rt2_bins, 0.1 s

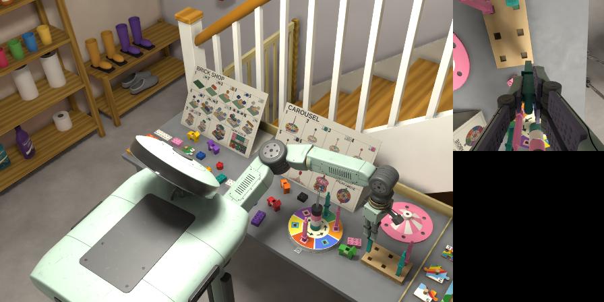R 567 -419 176, 1 -1 -100, -97 26 -1, 11. Base. Camera -459 -635 1448, 59 45 -67, 56 -82 -6

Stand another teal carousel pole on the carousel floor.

0 126 147 130 128 128 117 255 128 128 128
